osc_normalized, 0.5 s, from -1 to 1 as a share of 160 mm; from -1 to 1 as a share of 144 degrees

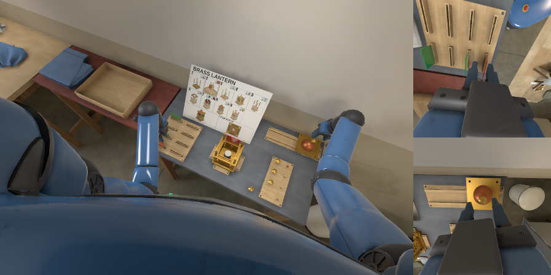R 627 -406 129, 20 0 -98, 1 -100 0, 44. L 429 329 124, 1 -1 -100, -98 20 -1, 22. Base. Camera 91 16 932, 43 12 -89, 26 -97 0

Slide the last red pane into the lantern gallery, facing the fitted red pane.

[0.000, 0.000, 0.000, 0.000, 0.000, 0.000, 0.07, -0.041, 0.198, -0.159, 0.000, 0.001, 0.000, 0.53, 0.000, 0.000, 0.000]
